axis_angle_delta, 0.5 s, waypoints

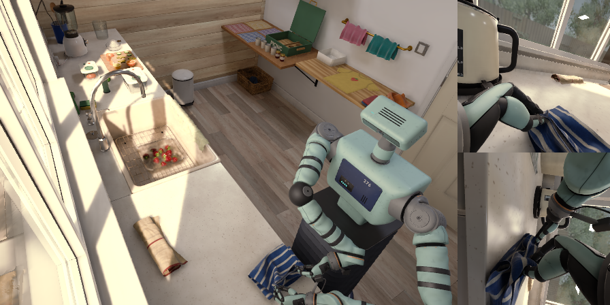R 361 87 963, 35 -68 -64, 93 31 18, 1, tips 13 29 105, 17 42 105, 4 43 106. L 489 101 965, 4 -86 -50, -100 -3 -3, 0, tips 12 -28 105, 17 -39 104, 4 -39 104. Base. Camera 939 397 2063, -41 -62 -67, -86 51 6

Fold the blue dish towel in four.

right position: -0.1 -1.1 2.1; rotation: 0.98 0.02 -0.20 2.5; gripper: 0.0; thumb: 0.2 2.4 -1.0; index: -0.1 -1.5 -0.7; middle: 0.0 -0.8 -0.4
left position: -0.2 -1.3 2.1; rotation: 1.00 0.02 0.00 3.4; thumb: 0.4 -2.3 -0.9; index: -0.1 1.3 -0.6; middle: 0.0 0.5 -0.3
base: 0.0 0.0 0.0
